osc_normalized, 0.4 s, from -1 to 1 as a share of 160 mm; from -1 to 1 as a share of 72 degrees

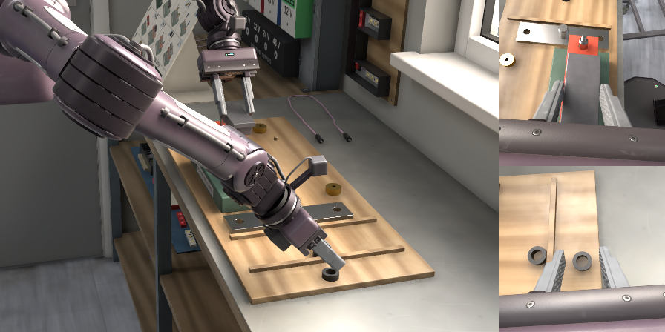R 523 -322 57, 68 3 -73, 5 -100 0, 42. L 479 60 167, 1 -66 -75, -100 -1 0, 44. Base. Camera 60 -1318 698, 28 87 -41, 95 -30 3

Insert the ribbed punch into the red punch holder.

[0.000, 0.000, 0.000, 0.000, 0.000, 0.000, 0.24, -0.002, -0.046, -0.094, 0.003, 0.003, -0.001, 0.39, 0.000, 0.000, 0.000]
